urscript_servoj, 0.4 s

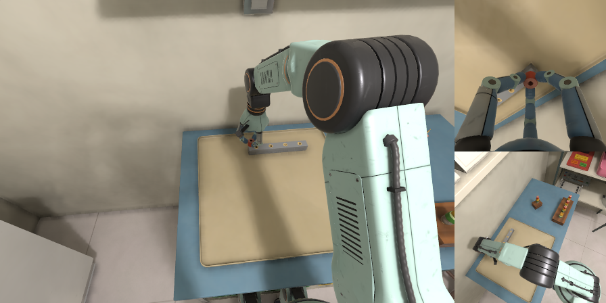R joints -6 32 86 -1 52 -11, 538 55 895, 1 0 -100, 96 30 1, 19, tips 0 -17 146, 16 9 146, -15 9 146. Torso joints 228. Base. Camera 49 202 1469, 61 -7 -79, -11 -99 0
servoj([-0.0987, 0.5554, 1.5010, -0.0190, 0.9095, -0.1914])
rq_move(220)
set_thumb([0.000, -0.017, 0.146])
set_index([0.016, 0.009, 0.146])
set_middle([-0.015, 0.009, 0.146])
set_torso([0.228])
set_base([0.000, 0.000, 0.0000])

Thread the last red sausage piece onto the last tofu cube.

servoj([0.0571, 0.4113, 1.7078, 0.0128, 0.8581, -0.4731])
rq_move(247)
set_thumb([0.000, -0.013, 0.145])
set_index([0.012, 0.007, 0.145])
set_middle([-0.010, 0.006, 0.144])
